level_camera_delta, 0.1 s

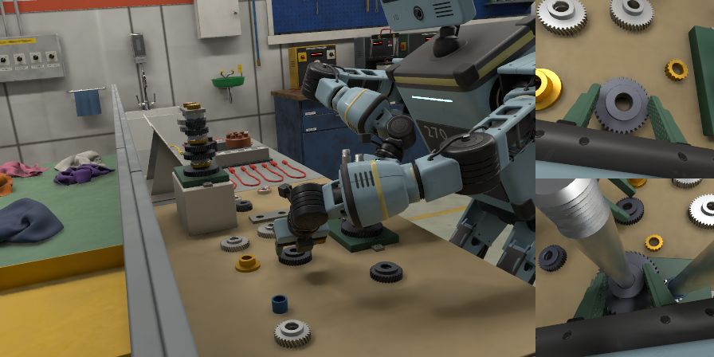R 200 377 1112, -59 70 -40, -57 0 82, 47. L 25 445 1021, -15 71 69, 98 0 21, 64. Base. Camera 475, -2 26 97, 100 8 0

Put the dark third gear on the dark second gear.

R500500501500500500488 L501500500
